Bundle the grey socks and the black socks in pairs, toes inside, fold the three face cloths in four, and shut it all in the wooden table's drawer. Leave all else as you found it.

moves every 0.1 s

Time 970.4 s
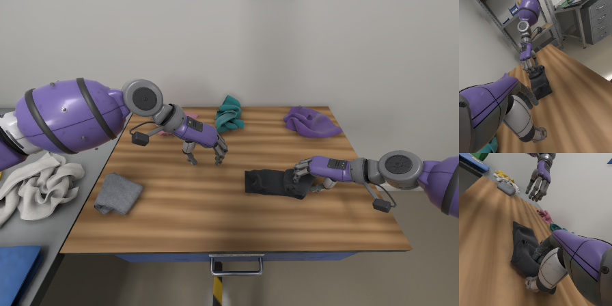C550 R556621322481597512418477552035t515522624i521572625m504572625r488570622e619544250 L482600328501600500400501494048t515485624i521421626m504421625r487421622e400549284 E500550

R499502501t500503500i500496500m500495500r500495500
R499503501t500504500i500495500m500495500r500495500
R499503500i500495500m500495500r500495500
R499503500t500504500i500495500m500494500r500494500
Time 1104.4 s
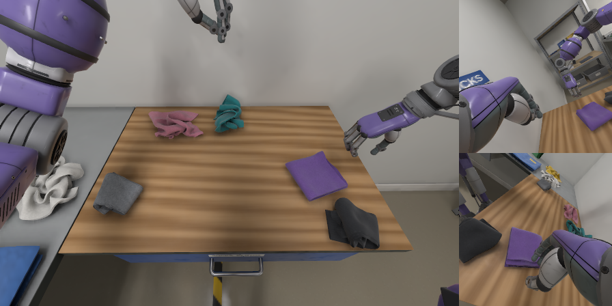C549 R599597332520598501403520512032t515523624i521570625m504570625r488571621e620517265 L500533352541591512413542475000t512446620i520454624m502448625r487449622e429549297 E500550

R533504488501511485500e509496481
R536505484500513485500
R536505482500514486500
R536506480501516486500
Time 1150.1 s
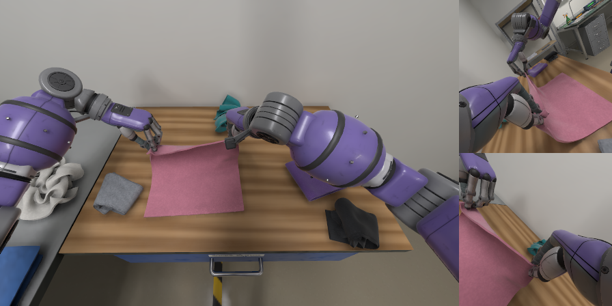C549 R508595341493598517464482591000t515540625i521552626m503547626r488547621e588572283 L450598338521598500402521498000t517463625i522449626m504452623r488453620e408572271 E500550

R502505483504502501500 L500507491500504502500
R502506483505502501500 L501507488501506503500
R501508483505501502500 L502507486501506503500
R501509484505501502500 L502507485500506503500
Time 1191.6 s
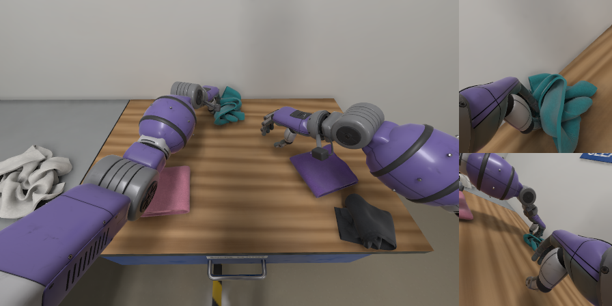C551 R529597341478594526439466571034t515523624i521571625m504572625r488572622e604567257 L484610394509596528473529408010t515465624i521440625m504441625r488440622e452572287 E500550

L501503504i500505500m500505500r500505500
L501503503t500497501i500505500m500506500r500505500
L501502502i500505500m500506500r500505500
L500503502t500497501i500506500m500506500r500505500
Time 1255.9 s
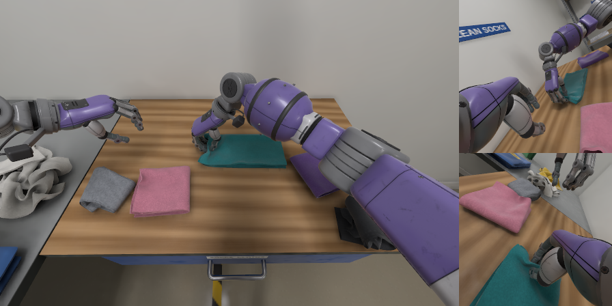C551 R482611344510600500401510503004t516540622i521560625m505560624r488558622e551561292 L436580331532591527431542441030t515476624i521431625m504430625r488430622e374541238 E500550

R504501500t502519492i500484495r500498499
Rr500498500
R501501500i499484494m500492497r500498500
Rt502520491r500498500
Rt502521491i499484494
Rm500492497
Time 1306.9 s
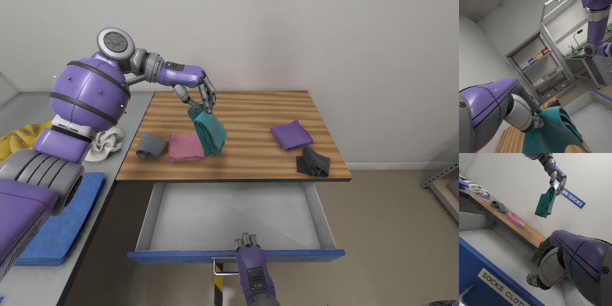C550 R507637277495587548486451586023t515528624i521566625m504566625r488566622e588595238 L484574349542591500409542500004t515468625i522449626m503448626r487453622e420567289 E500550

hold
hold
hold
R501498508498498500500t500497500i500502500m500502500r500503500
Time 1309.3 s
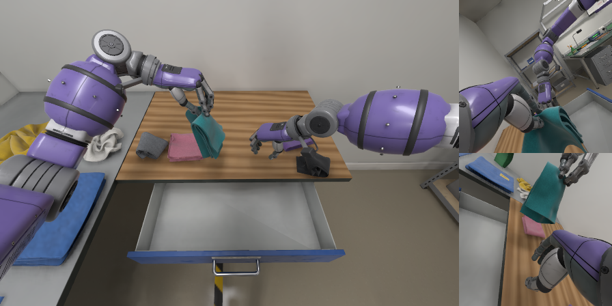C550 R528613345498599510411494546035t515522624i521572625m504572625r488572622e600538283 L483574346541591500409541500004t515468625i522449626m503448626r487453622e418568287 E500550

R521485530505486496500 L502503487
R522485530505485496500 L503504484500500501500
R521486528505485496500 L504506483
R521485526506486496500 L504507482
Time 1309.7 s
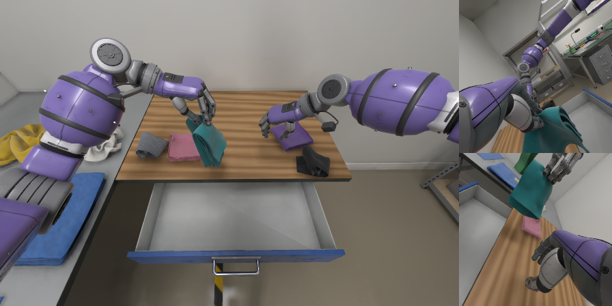C550 R537606358501598518403496525035t515522624i521572625m504572625r488572622e598540285 L484576339540592500408540500004t515468625i522449626m503448626r487453622e415572283 E500550

R521487524506486496500 L505508481
R519488522505487496500 L506508481500500501500
R517488519505488497500 L509509481500500502500
R516488517506490498500 L515510479500500502500
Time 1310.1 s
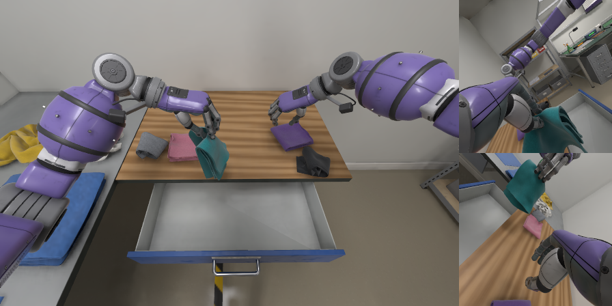C550 R545600368501597526400499506035t515522624i521572625m504572625r488572622e593541289 L487580331538592500408538500005t515468625i522449626m503448626r487453622e413576278 E500550

R516490515506492499500 L521512478500500502500
R515489515506492500500 L528515476499501503500
R514490513506492500500 L532516477499501503500
R512492511506492500500 L536517478500500502500
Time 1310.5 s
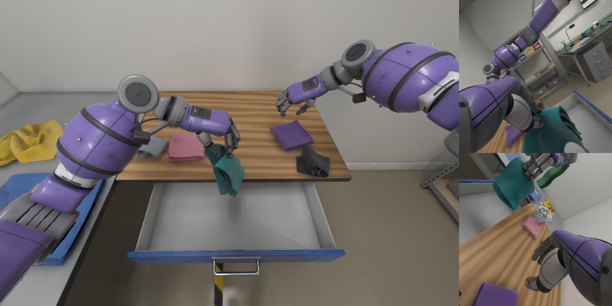C550 R551595374497594535400499493035t515522624i521572625m504572625r488572622e590541291 L500587321534594499406534500005t515468625i522449626m503448626r487453622e415581275 E500550

R511494509506492499500 L538518479500500502500
R507496506505494500500 L537517484500500502500
R503498503504496500500 L536516490500500502500
L536515492500500502500
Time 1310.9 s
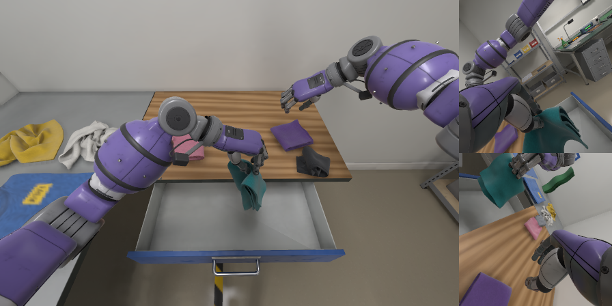C550 R554594376494591540401500484035t515522624i521572625m504572625r488572622e588541292 L516594314531595499405531500005t515468626i522449626m503448626r487453622e424585275 E500550

R501500500501499500500 L538514493501500502500
R500500500 L538514494501500502500
L538514494500500502500
L538515495500500502500
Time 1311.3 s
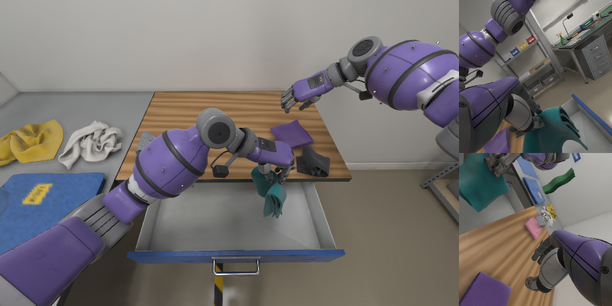C550 R554594376493591541401500484035t515522624i521572625m504572625r488572622e588541292 L533601312528596499404528501005t515468626i522449626m503448626r487453622e437588278 E500550

L537516495501500502500
L534517496501499502500
L532519497
L529522497500500501500
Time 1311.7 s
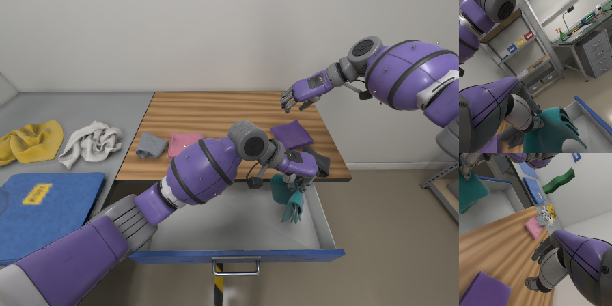C550 R554594376493591541401500484035t515522624i521572625m504572625r488572622e588541292 L547609310525597500403525500005t515469626i522450626m503449626r487453622e449589278 E500550

L527526498
L525528499
L524531499e517501497
L520530500e511496504
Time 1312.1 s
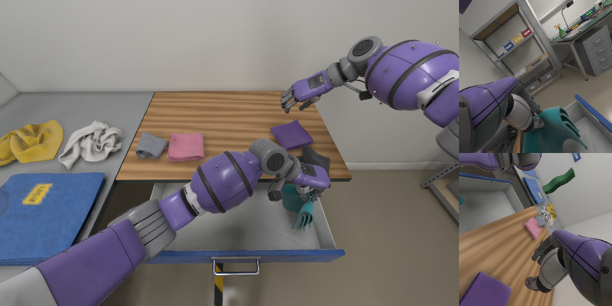C550 R554594376493591541401500484035t515522624i521572625m504572625r488572622e588541292 L558622309524597499403524501005t515469626i522450626m503449626r487453622e458590277 E500550

L516528501e507493508
Re500496501 L512523501e506492508
L507517502e504493506
L503509501e502496503
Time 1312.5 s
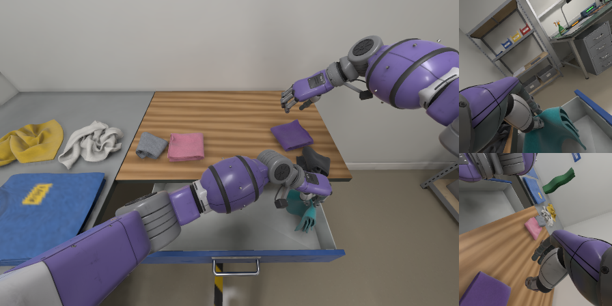C550 R554594376493591541401500484035t515522624i521572625m504572625r488572622e588540292 L563631310524597500403524501005t515469626i522450626m503449626r487453622e461586280 E500550

hold
hold
hold
hold
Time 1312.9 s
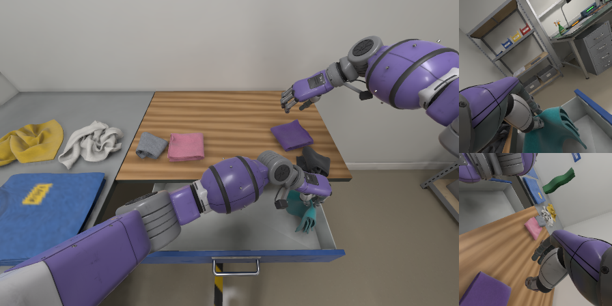C550 R554594376493591541401500484035t515522624i521572625m504572625r488572622e588540292 L563631310525597500403525501005t515469626i522450626m503449626r487453622e462586280 E500550

hold
hold
L503504500500500498500
L505509500500500496500e501501499
L505513500500500493500e499501499
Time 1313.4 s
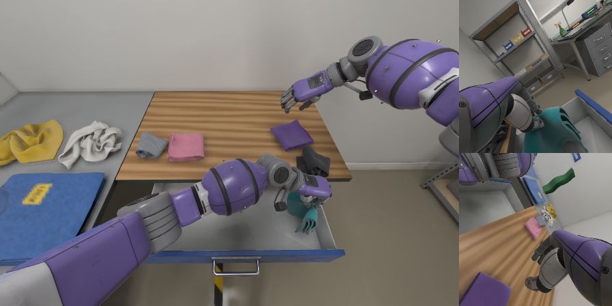C550 R554594376493591541401500484035t515522624i521572625m504572625r488572622e588540292 L565634310529596500404529501005t515468626i522449626m503449626r487453622e462587280 E500550

L504515501500500491500e498503497
L499518500500499491500e496505495
L492518500500499492500e492507494
L485517500500500493500e488508493
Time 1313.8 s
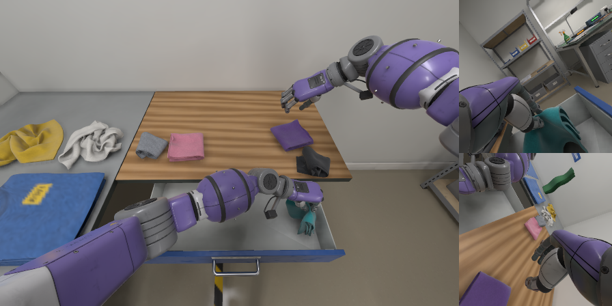C550 R554594376493591541401500484035t515522624i521572625m504572625r488572622e588540292 L563641310541591500409541500004t515468625i522449626m503448626r487453622e460588278 E500550

L481516500500500495500e486509491
L480513500500500497500e486508491
L479512500e486507493
L479511500e486506494
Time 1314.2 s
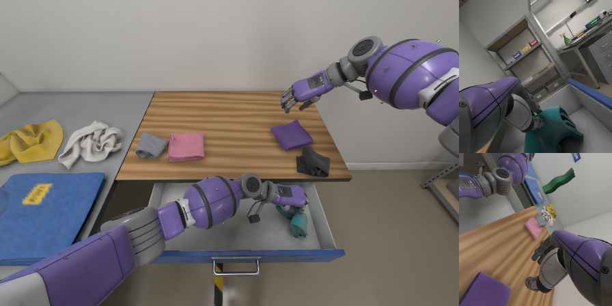C550 R554594376493591541401500484035t515522624i521572625m504572625r488572622e588540292 L554647310544590500410544500004t515468625i522449626m503448626r487453622e454592275 E500550

L480511500e487504495
L481512500500500503500e488501498
L482513500500500505500
L484512500500500506500
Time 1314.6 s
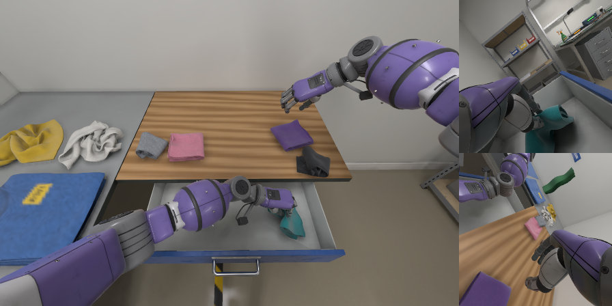C550 R554594376493591541401500484035t515522624i521572625m504572625r488572622e588540292 L546652310540592500408540500004t515468626i522449626m503448626r487453622e449593273 E500550

L486511500500500505500t504465485
L489509500500500504500
L492507500500500503500
hold
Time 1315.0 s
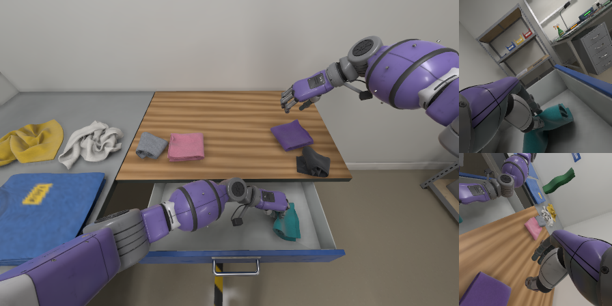C550 R554594376493591541401500484035t515522624i521572625m504572625r488572622e588540292 L542656310535594500406535500004t515468626i522449626m503448626r487453622e446593274 E500550

hold
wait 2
L500503500500500501500
L500506500
L500509500500500502500
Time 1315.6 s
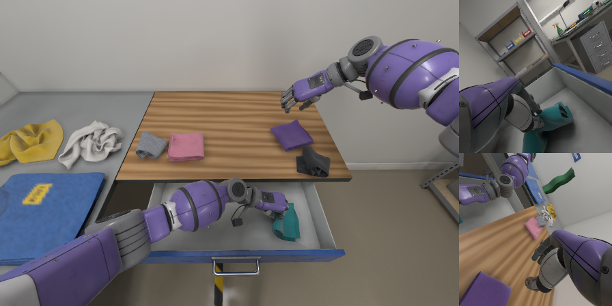C550 R554594376493591541401500484035t515522624i521572625m504572625r488572622e588540292 L542658310533594500406533500004t515468626i522449626m503448626r487453622e447593273 E500550

L501511499500500503500
L501513500500500504500
L501515500500500505500m502511495
L501515500500500504500
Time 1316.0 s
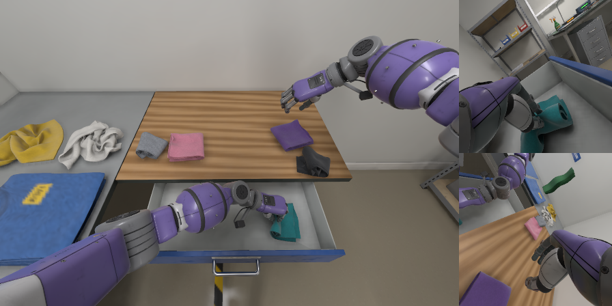C550 R554594376493591541401500484035t515522624i521572625m504572625r488572622e588540292 L542664310528596500404528500004t515468626i522449626m505448626r487453622e451593273 E500550

L501515500500500504500
L502515500500500503500
L503515500501500503500
L504514500
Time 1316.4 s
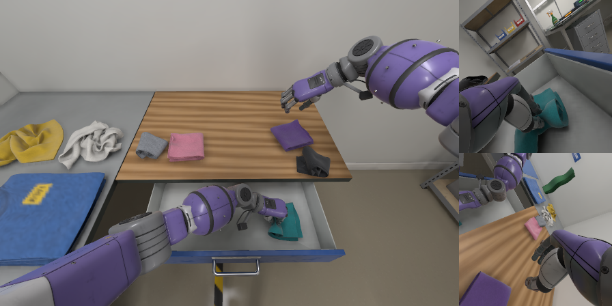C550 R554594376493591541401500484035t515522624i521572625m504572625r488572622e588540292 L543670310524597500403524501004t515468626i522450626m506449626r487453622e457593273 E500550

L504513500500500502500e516497502
L503511500500500502500e513496504
L501509500500500502500e510497502
L500508499
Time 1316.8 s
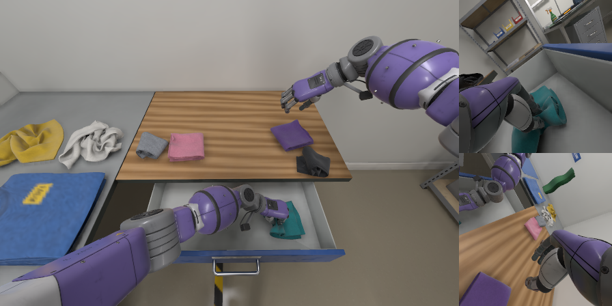C549 R554592378493591541401500483035t515522624i521572625m504572625r488572622e589539295 L545671312522598501402522500004t515469626i522450626m506449626r487454622e463590275 E500550

hold
Lr500499500
hold
L498506499
L498503500
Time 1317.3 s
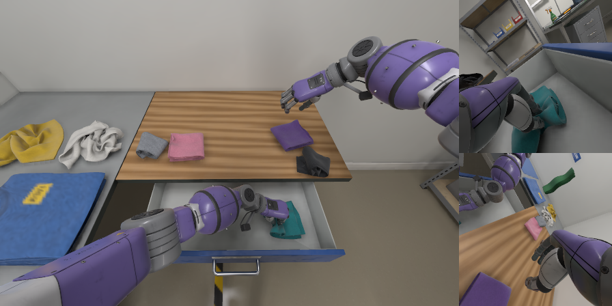C549 R554592378493591541401500483035t515522624i521572625m504572625r488572622e589539295 L545671312522598501402522500004t515469626i522450626m506449626r487453621e464590275 E500550

L498500500
L497496500
L496492499e486496507
L495493499e486496508
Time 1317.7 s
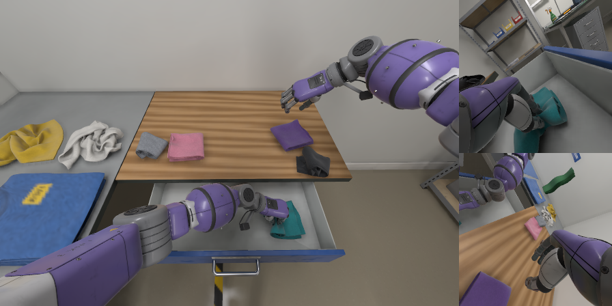C550 R554594376493591541401500484035t515522624i521572625m504572625r488572622e588540292 L543669310521598500402521501004t515469626i522450626m506449626r487453622e458591276 E500550

L493494500499500501500e487497506
L489497499499500502500e487498504
L486497500500500502500
L486500500500500503500
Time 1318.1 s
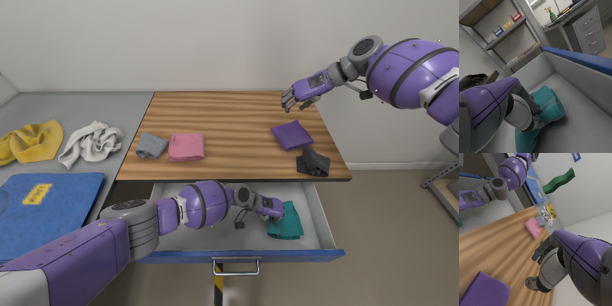C550 R554594376493591541401500484035t515522624i521572625m504572625r488572622e588540292 L538668310519598500402519500004t515469626i522450626m506449626r487453622e452589278 E500550

L488502500
L490505500500500502500
L492507499500500502500
L494507500500500502500
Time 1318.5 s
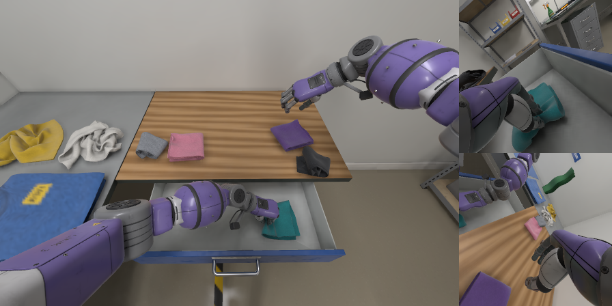C550 R554594376493591541401500484035t515522624i521572625m504572625r488572622e588540292 L534670310516599500401516500004t515469626i522450626m506449626r487453622e450589278 E500550

L496506500500500502500
hold
L499501500
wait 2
L499501500t503464485
Lt502474490i498510495m499503497r500495500
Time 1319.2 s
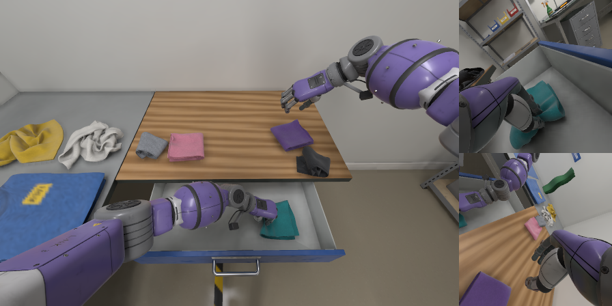C550 R554594376493591541401500484035t515522624i521572625m504572625r488572622e588540292 L533672310514599500401514500004t515469626i522450626m506449626r487452622e450590278 E500550

L498502500t500492496i499492500m498491499r500489500
L498502500t500505499i500483500m499482501r499480500
L498501500t500508499i499482500m499484500r500485500
L498500500t500511500i498486499m500487500r501490500
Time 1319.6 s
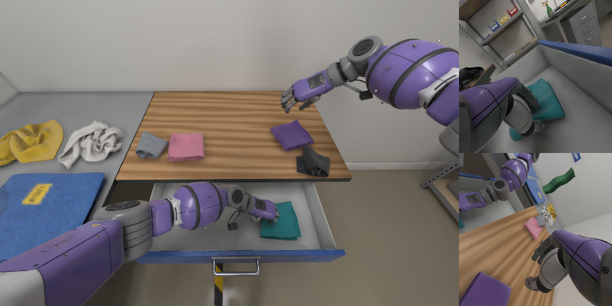C550 R554594376493591541401500484035t515522624i521572625m504572625r488572622e588540292 L532672310514599500401514500026t515473624i522432626m504432626r487434622e449590277 E500550

L498501500t500505500i499495499m500495499r501495500
L498501500t500501500m500499500
L498501500i500502500m500502500
L498500500
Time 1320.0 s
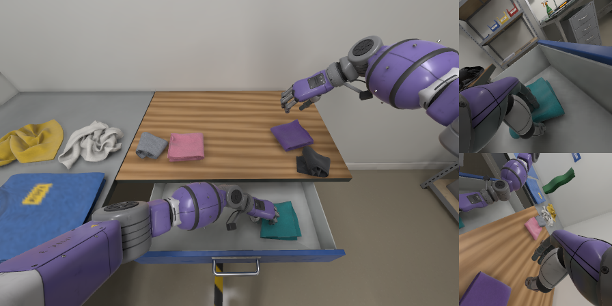C550 R554594376493591541401500484035t515522624i521572625m504572625r488572622e588540292 L531672310514599500401514500031t515476624i521430625m504430625r488430622e449590277 E500550

hold
L499501500
hold
hold
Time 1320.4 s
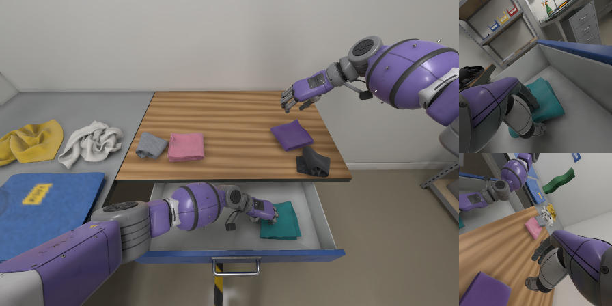C550 R554594376493591541401500484035t515522624i521572625m504572625r488572622e588540292 L531673310514599500401514500031t515476624i521431625m504430625r488430622e448590277 E500550

L497497500500500499500
L494494500500500497500
L492490500500500496500
L492486500500500495500
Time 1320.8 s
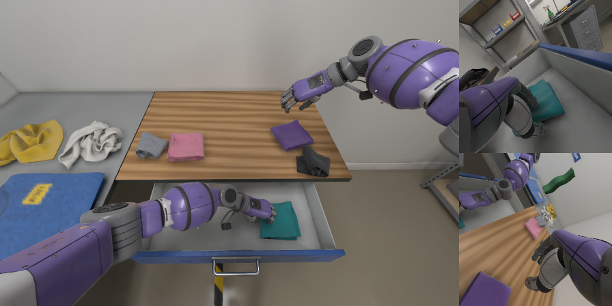C550 R554594376493591541401500484035t515522624i521572625m504572625r488572622e588540292 L528669310519598500402519500031t515476624i521431625m504430625r488430622e444590276 E500550

L495483500
L498481500499500498500
L500479501
L500479501e489488510
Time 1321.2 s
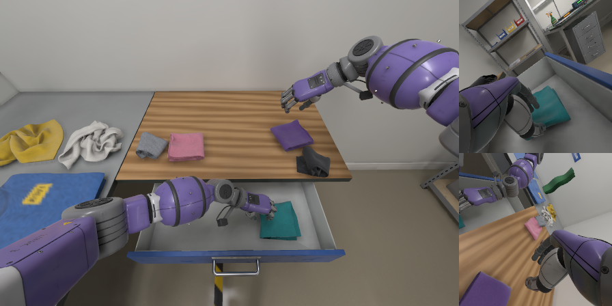C550 R554594376493591541401500484035t515522624i521572625m504572625r488572622e588540292 L527661310521598500402521500031t515476624i521431625m504430625r488430622e437588278 E500550

L500481501
L499482501
L500486500
L500489501
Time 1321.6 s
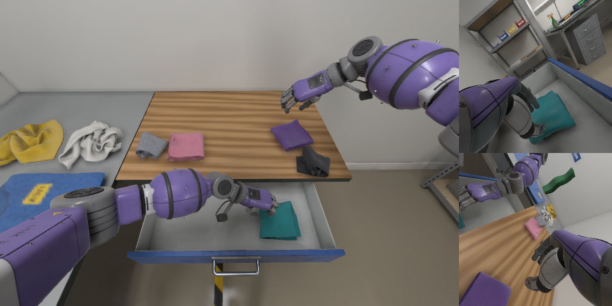C550 R554594376493591541401500484035t515522624i521572625m504572625r488572622e588540292 L527653311521598500402521500031t515476624i521431625m504430625r488430622e433584281 E500550

hold
L500499500
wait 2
R500498500 L500499500
Re503501500 L500498501e498500504
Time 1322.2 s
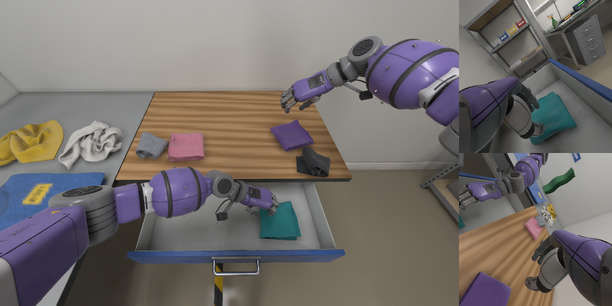C550 R554594376493591541401500484035t515522624i521572625m504572625r488572622e588540292 L527653311521598500402521500031t515476624i521431625m504430625r488430622e433583282 E500550

Re506503500 Le495503506
R500500500e508506500 Le493507507
Re509507500 Le492508508
R500497500e510508501 Le492510509
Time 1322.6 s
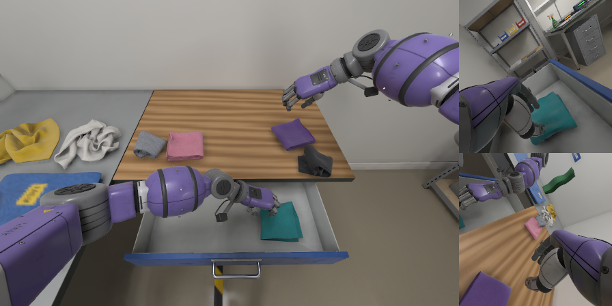C550 R555588377493591541401500484035t515522624i521572625m504572625r488572622e592537293 L528647311521598500402521500031t515476624i521431625m504430625r488430622e431580285 E500550

Re509509501 L501499500e491512509
Re509511501 Le491514509
Re508513501 Le491516509
Re507514502 Le491517508
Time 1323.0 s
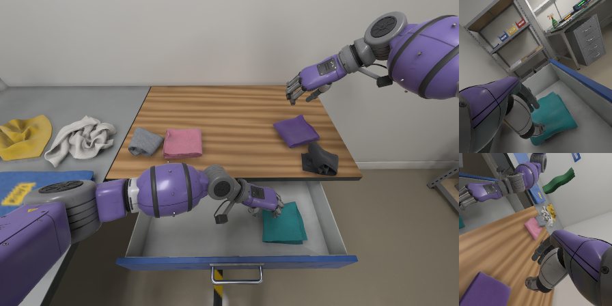C550 R552580371494591541401500484035t515522624i521572625m504572625r488572622e593534287 L526639305521598500402521501031t515476624i521431625m504430625r488430622e425578283 E500550

R500499500e506513502 Le493516507
Re505512502 L500499500e494516507
Re503513502 Le494516507
R500500500e502513502 Le495516506
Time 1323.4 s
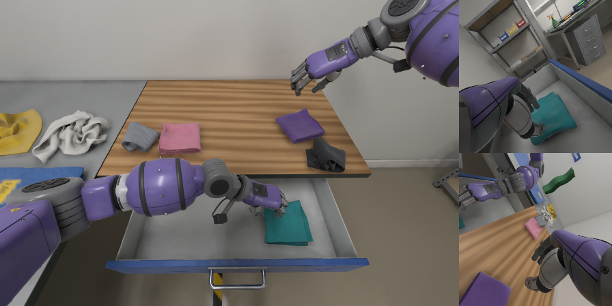C550 R553570369493591541401500483035t515522624i521572625m504572625r488572622e597530287 L527629304521598500402521499031t515476624i521431625m504430625r488430622e423576283 E500550

Re502512502 L500500500e497515506
Re501511502 Le497514506
R500501500e501510502 Le498512505
Re500508502 L500501500e499510504
